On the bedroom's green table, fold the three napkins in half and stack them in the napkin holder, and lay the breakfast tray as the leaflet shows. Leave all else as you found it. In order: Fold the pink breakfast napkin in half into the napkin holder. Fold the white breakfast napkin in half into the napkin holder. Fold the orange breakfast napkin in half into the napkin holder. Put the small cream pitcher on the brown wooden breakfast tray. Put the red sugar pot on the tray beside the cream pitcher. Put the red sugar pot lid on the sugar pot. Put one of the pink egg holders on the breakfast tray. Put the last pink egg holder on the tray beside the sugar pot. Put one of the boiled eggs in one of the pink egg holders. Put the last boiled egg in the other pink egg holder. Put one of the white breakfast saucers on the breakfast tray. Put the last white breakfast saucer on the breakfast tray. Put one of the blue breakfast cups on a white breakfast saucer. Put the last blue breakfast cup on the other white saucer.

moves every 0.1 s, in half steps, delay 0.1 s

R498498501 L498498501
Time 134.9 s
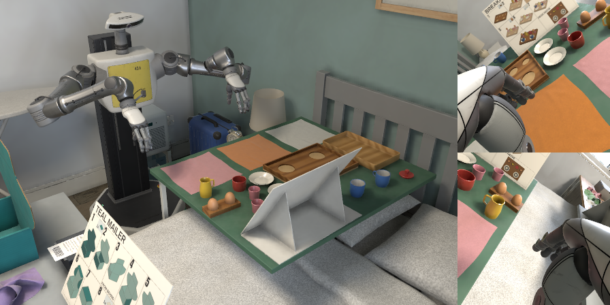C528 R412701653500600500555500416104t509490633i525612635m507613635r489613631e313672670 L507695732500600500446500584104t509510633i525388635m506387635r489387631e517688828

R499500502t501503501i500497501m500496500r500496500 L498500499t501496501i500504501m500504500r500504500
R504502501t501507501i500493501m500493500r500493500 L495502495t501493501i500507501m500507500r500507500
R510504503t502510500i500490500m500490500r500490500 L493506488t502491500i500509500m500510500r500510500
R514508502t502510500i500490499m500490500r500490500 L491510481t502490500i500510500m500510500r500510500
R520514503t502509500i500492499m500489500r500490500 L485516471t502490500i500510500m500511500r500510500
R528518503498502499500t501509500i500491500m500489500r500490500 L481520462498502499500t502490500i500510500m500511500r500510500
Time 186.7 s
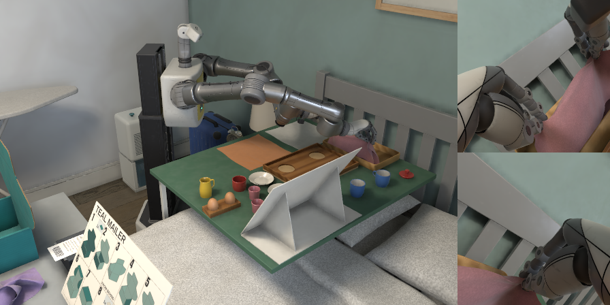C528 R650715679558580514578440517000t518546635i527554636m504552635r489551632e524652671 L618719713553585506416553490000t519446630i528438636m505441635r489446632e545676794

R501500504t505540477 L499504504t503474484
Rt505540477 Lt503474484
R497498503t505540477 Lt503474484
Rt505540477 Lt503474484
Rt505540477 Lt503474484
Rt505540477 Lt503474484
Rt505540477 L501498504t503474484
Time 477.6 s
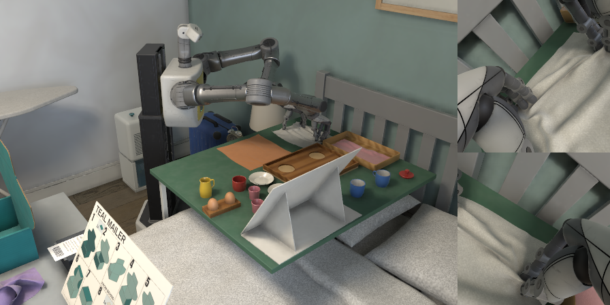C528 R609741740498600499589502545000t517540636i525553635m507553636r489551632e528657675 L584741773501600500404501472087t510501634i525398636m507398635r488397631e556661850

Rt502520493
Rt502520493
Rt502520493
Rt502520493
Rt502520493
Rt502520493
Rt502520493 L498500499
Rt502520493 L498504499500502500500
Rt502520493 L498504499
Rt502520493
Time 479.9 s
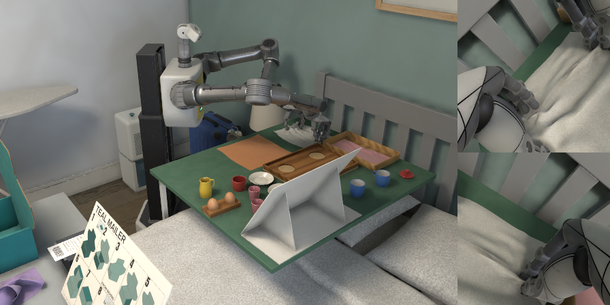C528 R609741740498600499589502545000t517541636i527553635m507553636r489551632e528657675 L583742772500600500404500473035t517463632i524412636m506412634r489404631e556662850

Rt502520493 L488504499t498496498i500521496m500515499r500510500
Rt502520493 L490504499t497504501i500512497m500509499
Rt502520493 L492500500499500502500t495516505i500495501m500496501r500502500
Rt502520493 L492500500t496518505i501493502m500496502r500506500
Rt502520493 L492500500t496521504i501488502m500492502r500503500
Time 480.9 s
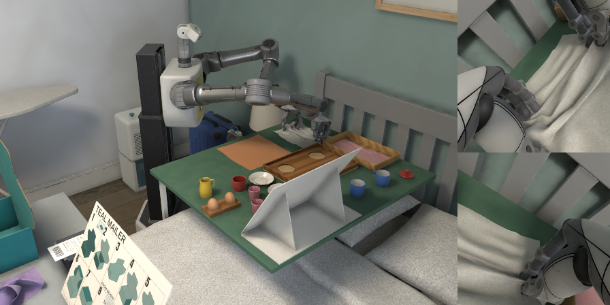C528 R609741740498600499589502545000t517541636i527553635m507553636r489551632e528657675 L580742771500600500404499473057t513485634i525412635m506411635r489413631e556662849

Rt502520493
Rt502520493 Lm501497501
Rt502520493 L501504502499500502500t500494500i500501501m500498501r500501500
Rt502520493 Lt501486498i500509500m500502500
Rt502520493 Lt502478497i499514500m500505500
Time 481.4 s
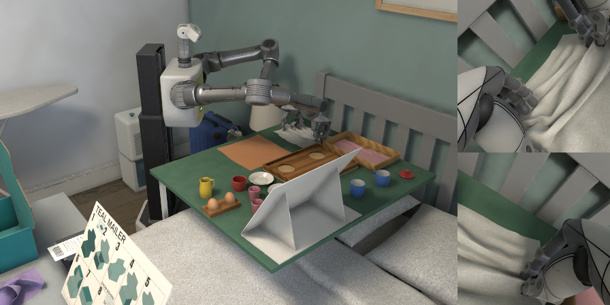C528 R609741740498600499589502545000t517541636i527553635m507553636r489551632e528657675 L580742771499600500404499473058t513483634i525406636m506409635r489413631e556662849

Rt502520493 Lt501480496i499516499m500506500r500502500
Rt502520493 Lt500491498i500513499m500505500r500504500
Rt502520493 Lt498501501m500504500r500506500
Rt502520493 Lt498506502m500503500r500506500
Rt502520493 Lt498506502i500504500r500505500
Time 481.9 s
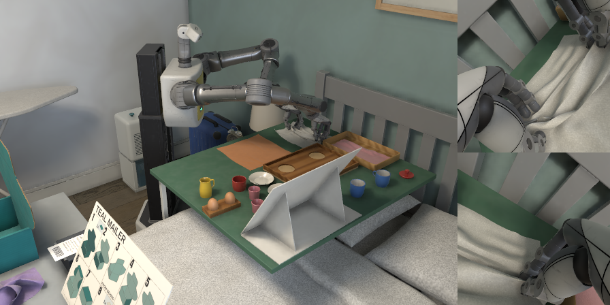C528 R609741740498600499589502545000t517541636i527553635m507553636r489551632e528657675 L581742771500600499404500473032t516465632i525417635m506415635r489418631e556662849

Rt502520493 Lt499505501
Rt502520493 Lt498513502i500498501m500502501r500496500
Rt502520493 Lt497515501i500495501m500498501r500492500
Rt502520493 Lt498513501i500492501m500496501r500491500
Rt502520493 Li500491500
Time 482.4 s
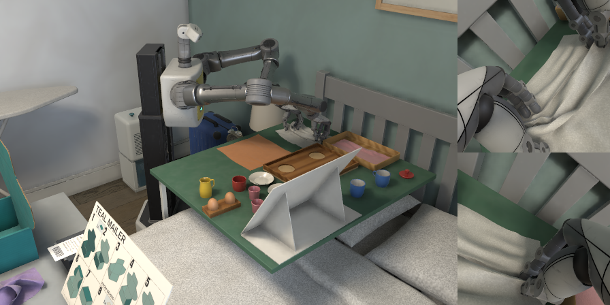C528 R609741740498600499589502545000t517541636i527553635m507553636r489551632e528657675 L580742771500600500404499473049t513481634i525418635m506415635r489415631e556662849

Rt502520493
Rt502520493 Li501492500m500497501
Rt502520493
Rt502520493
Rt502520493
Rt502520493 Lm501496500
Rt502520493
Rt502520493 Li500497500m500496501
Rt502520493
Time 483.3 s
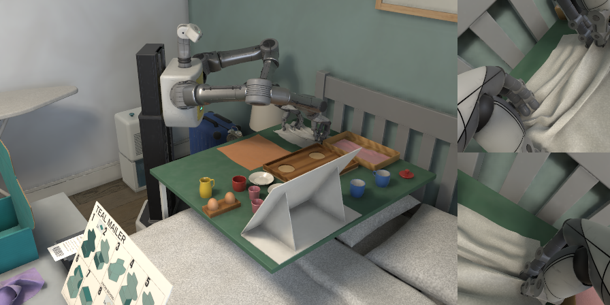C528 R609741740498600499589502545000t517541636i527553635m507553636r489551632e528657675 L580742771500600500404499473058t513486634i525411635m507412635r489412631e556662849

Rt502520493 Lm500497501
Rt502520493 Li501498500
Rt502520493 L499498502500500500500
Rt502520493 L499494502
Rt502520493 L499486502i500501500
Rt502520493 L499478504499502502500i499503500m499500500
Rt502520493 L499476502m500502499
Rt502520493 L499476502m500503499
Rt502520493 L499476502i500501500m500501500r500501500
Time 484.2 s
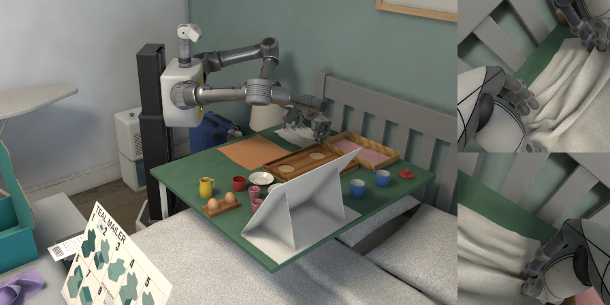C528 R609741740498600499589502545000t517541636i527553635m507553636r489551632e528657675 L580738771499600500403499474058t513486634i525412635m507411635r489412631e555659850

Rt502520493 L501482504501502498500t501496499i500504500m500503500r500505500
Rt502520493 L502490507501504498500i500505500m500506500
Rt502520493 L504494509501506498500t501496500i500505500m500505500r500505500
Rt502520493 L504496509501506498500t501496500i500505500m500505500r500505500
Rt502520493 L504496509501504498500i500505500m500505500r500505500
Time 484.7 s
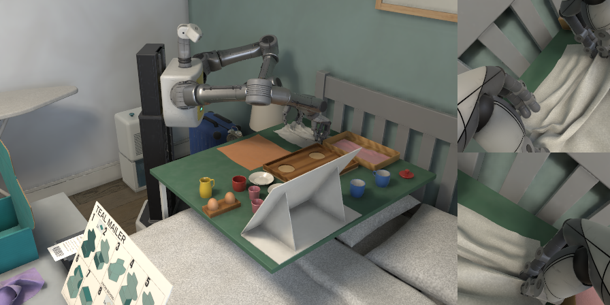C528 R609741740498600499589502545000t517541636i527553635m507553636r489551632e528657675 L581734773500600500403500477048t513481634i525417635m507417635r489417631e555657853

Rt502520493 L502498509501504498500t501496500i500505500m500505500r500505500
Rt502520493 L500502506m500504500
Rt502520493 L499506502t500501500i501500500m500499500r500501500
Rt502520493 L500508500t500493499i500504499m500502499
Rt502520493 L498510499t500501500i500501500m500501500
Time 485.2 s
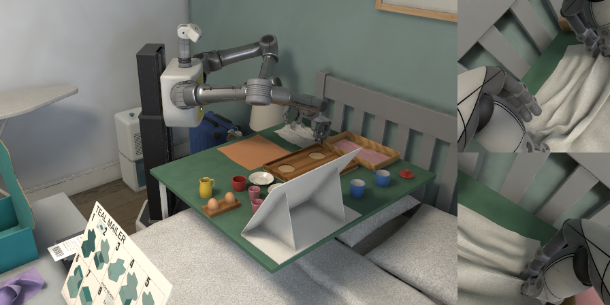C528 R609741740498600499589502545000t517541636i527553635m507553636r489551632e528657675 L582735774501600500402501480039t514478634i525423635m507422635r489423631e555658854

Rt502520493 L498512501t500499500m500500501
Rt502520493 L498512501t500490498i499505499m500503500
Rt502520493 L499510502t500499500i500499500m500501500
Rt502520493 L499508502
Rt502520493 L498510501e501504496
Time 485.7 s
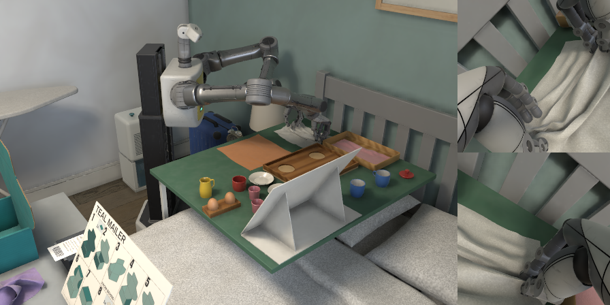C528 R609741740498600499589502545000t517541636i527553635m507553636r489551632e528657675 L582738774501600500402501479030t515472633i525426635m506424635r489423631e555660854

Rt502520493 L498510501
Rt502520493 L498506499
Rt502520493
Rt502520493
Rt502520493
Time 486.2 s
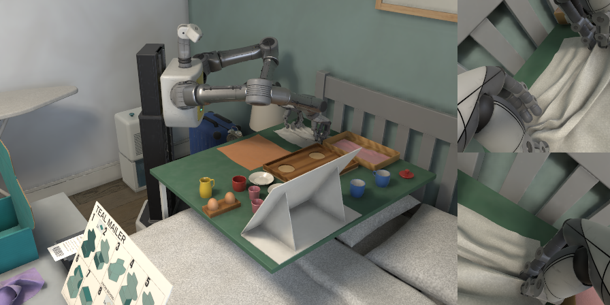C528 R609741740498600499589502545000t517541636i527553635m507553636r489551632e528657675 L582740774501600500402501479035t514475634i525423635m506424635r489423631e555661853

Rt502520493
Rt502520493
Rt502520493
Rt502520493
Rt502520493
Rt502520493
Rt502520493
Rt502520493
Rt502520493 L498492501
Rt502520493 L498484501r500501500
Rt502520493 L499478502t500498500i500501500m500501500r500503500
Rt502520493 L499478502t501490498i499506499m500503499r500506500
Rt502520493 L499484502t500501500i500500501m500501500r500501500
Rt502520493 L501494502501500498500t500500501i500502501m500503501r500501500
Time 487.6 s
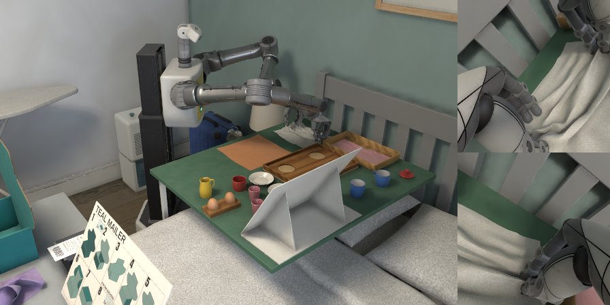C528 R609741740498600499589502545000t517541636i527553635m507553636r489551632e528657675 L582736774501600500402501480027t515470633i524427635m506426635r489427631e555658854

Rt502520493 L504498501501500496500t499502501i501500500m500499500r500502500
Rt502520493 L504498501501500496500t501488498i500508498m500503499r500504500
Rt502520493 L503498503499500496500t500499500i500503500m500503500r500502500
Rt502520493 L501498502499500496500t500499500i500501500m500500501
Rt502520493 L499502502t501488497i499507498m500504499r500503500
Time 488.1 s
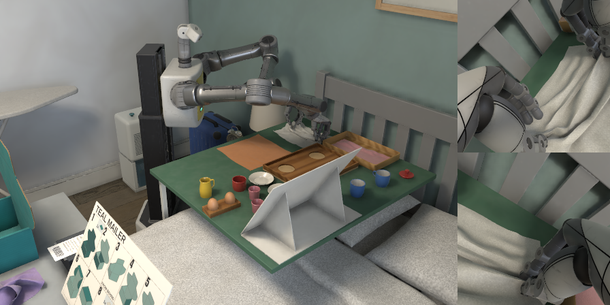C528 R609741740498600499589502545000t517541636i527553635m507553636r489551632e528657675 L583736774504600501402504480022t516467633i525430635m506429635r489429631e555658854

Rt502520493 L500506500t500501501i500499500m500501500r500499500
Rt502520493 L499510502t500494498i500504499m500503499r500502500
Rt502520493 L498510501t499508502i501496502m500499501r500498500
Rt502520493 L498510501i500497501
Rt502520493 L498510499
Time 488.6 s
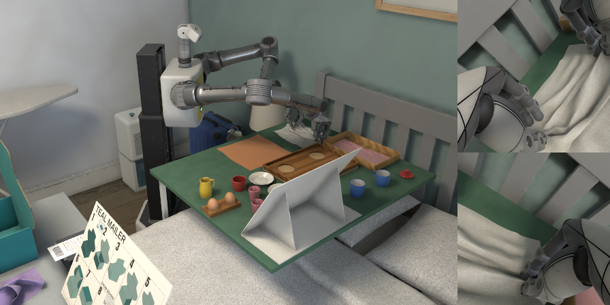C528 R609741740498600499589502545000t517541636i527553635m507553636r489551632e528657675 L583738774505600501402505480018t516465633i525432635m506430635r489430631e555660854

Rt502520493 L498510499
Rt502520493 L498510501
Rt502520493 L499506502
Rt502520493
Rt502520493
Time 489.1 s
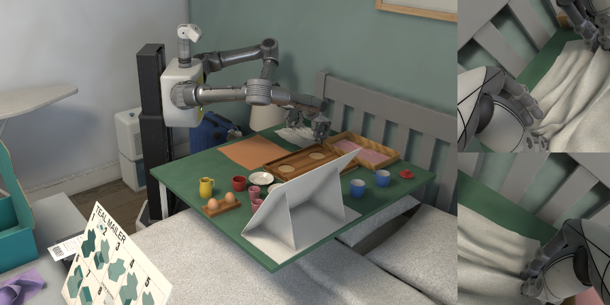C528 R609741740498600499589502545000t517541636i527553635m507553636r489551632e528657675 L584740774505600501402505479024t515469634i525429635m506429635r489429631e556662853

Rt502520493
Rt502520493
Rt502520493
Rt502520493
Rt502520493
Rt502520493
Rt502520493
Rt502520493
Rt502520493
Rt502520493
Rt502520493 L498500501
Rt502520493 L496500501499500502500
Rt502520493 L496502501500500506500
Rt502520493
Rt502520493
Rt502520493
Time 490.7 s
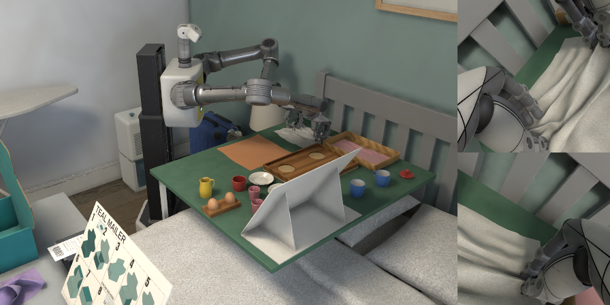C528 R609741740498600499589502545000t517541636i527553635m507553636r489551632e528657675 L583741774502600501402502480024t515469634i525429635m506429635r489429631e556662853

Rt502520493 Lt500498500i500503500m500503500r500503500
Rt502520493 Lt500495499m500502499r500506500
Rt502520493 Lt501490498i500505499m500503499r500506500
Rt502520493 Lt501485496i499507498m500504499r500505500
Rt502520493 Lt501488497
Rt502520493 Lt500493498i499505499r500502500
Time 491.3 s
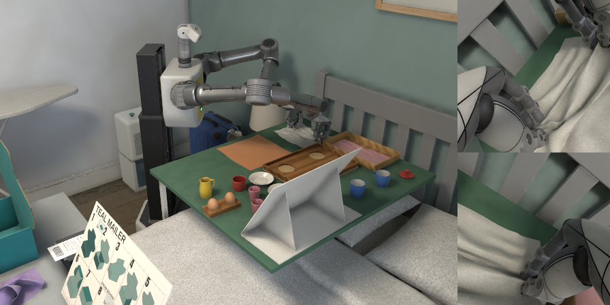C528 R609741740498600499589502545000t517541636i527553635m507553636r489551632e528657675 L583741774502600501402502480003t518455631i524437634m506435634r489436631e556662853

Rt502520493 Lt499497499i500503499m500502499r500502500
Rt502520493 Lt499497499i500503499m500503499r500502500
Rt502520493 Lt499497499r500502500
Rt502520493 Lt499497499m500502500
Rt502520493 Lt499497499
Rt502520493 Lt499496499i500503499r500501500
Rt502520493 Lt499496499
Rt502520493 Lt499496499
Rt502520493 Lt499496498i499504499m500502499r500501500
Rt502520493 Lt499496498
Rt502520493 Lt499496499
Rt502520493 Lt499496499i500504499m500502500
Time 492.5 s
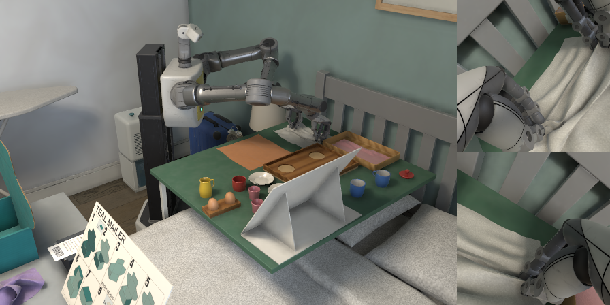C528 R609741740498600499589502545000t517541636i527553635m507553636r489551632e528657675 L583741774502600501402502480000t518454631i524439634m506438634r489440631e556662853

Rt502520493 Lt499495499
Rt502520493 Lt500495499
Rt502520493 Lt500494498i499505499m500503499r500501500
R498498501t503524491i495488495m499493496 Lt500490496i499508497m500504498
R498494501501500498500t503525491i495487495m499492496 L498494499t500489495i499509497m500505498r500502500e499492496
R498486499503502497500t503525490 L498484499t500488495
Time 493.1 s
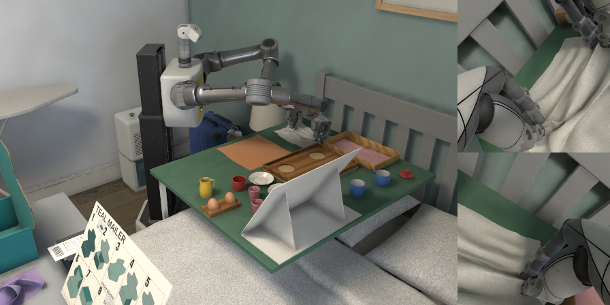C528 R609741740499600499589502545000t517541636i525553635m506552636r489551632e528657675 L583741774502600501402502479000t518453632i524439634m507438634r489442631e556661853

R498474499503502495500t503525490 L498474501501502498500t500488495
R496462501504502491500t503525490 L498466501501502496500t500488495
R498454501505502489500t503526490 L498456501t501488495
R498450499505502489500t503526490 L498450499499500496500t501488495
R499448498505502487500t503526490 L500448500t501488495
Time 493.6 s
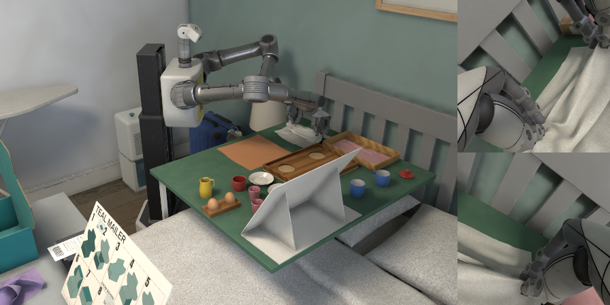C528 R609732740507600503590493543000t517541636i525553635m506552636r489551632e524652672 L583731774505600501402505480000t518453632i525439635m507438634r489443631e554655854

R496448499505502487500t503526490 L500450500501502496500t501488495
R497448497505502487500t503526490 L500450500502502494500t501488495e490468497
R497448497505502489500t503526490e484478492 L500450500502502494500t501488495
R497450497505502489500t503526490e484480492 L499448498501500496500t501488495
R498450499505502487500t503526490e484482492 L499448498501500496500t501488495
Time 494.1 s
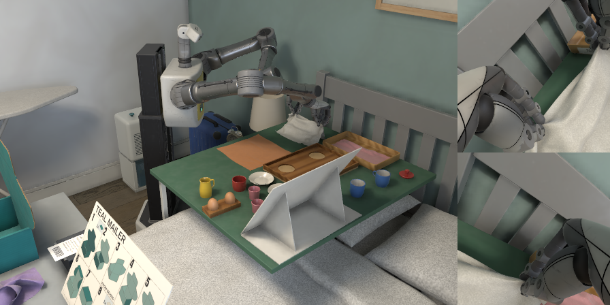C528 R610718739518598508589480541000t517541636i525553635m506552636r489551632e518645668 L584718773509600502402509482000t518453632i525439635m507438634r489443631e551647855

R499448498505502487500t503526490e482482491 L499448498502502494500t501488495
R497448497505502489500t503526490e482482491 L501450498502502494500t501488495
R497450495505502489500t503526490e484484492 L501448498502502494500t501488495
R499450498505502487500t503526490 L498448499t501488495
R499450498505502487500t503526490 L498448499499500496500t501488495
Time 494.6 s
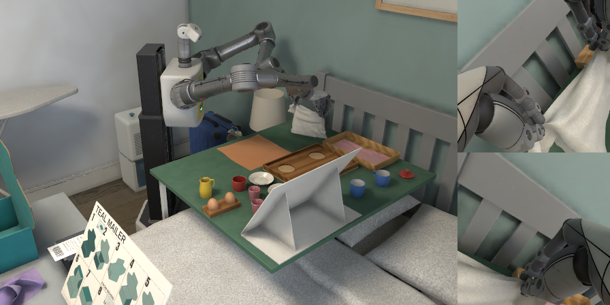C528 R610705737530595513587468538000t517541636i525553635m506552636r489551632e512639665 L584704772513599503402514483000t518453632i525439635m507438634r489443631e548639855

R496452499505502489500t503526490 L500454500500500494500t501488495
R496462499504502491500t503526490 L501462498t501488495
R498472499t503526490 L498472499501502498500t501488495
R498482499501500496500t503526490 L498482499501502498500t501488495
R498490501t503526490 L499490502501500498500t501488495
